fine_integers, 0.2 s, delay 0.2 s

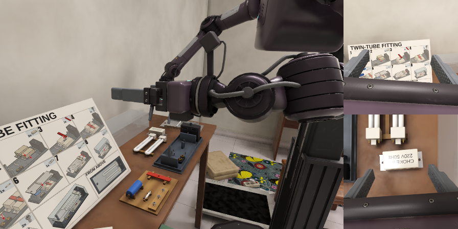R 530 -190 70, 3 51 -86, 100 -7 0, 96. L 380 354 361, 98 -21 -7, -21 -97 -14, 110. Base. Camera 214 703 454, 25 -90 -35, -96 -28 2
53019,-18973,6996,-19899,-18626,-5379,9600,37969,35442,36064,22318,-3921,21069,11000,0,0,0

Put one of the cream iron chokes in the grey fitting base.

53003,-18131,5821,-19895,-18634,-5387,9600,37944,35414,36080,22307,-3924,21084,11000,-13,-15,0
